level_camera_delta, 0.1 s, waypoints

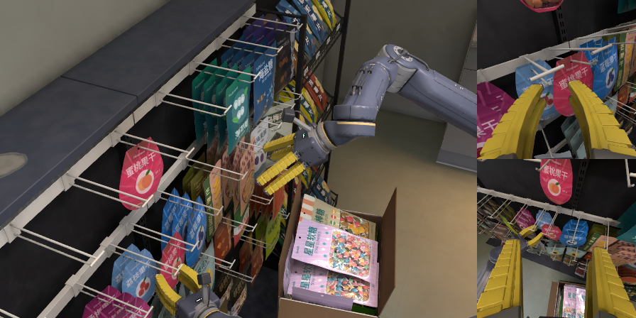R 55 770 931, -78 62 7, 15 9 98, 110. L -178 1041 842, -61 7 79, 79 14 60, 43. Camera 2135, 0 62 78, 100 1 0

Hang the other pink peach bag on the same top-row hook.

R500500501500500500500 L492500506500499500499
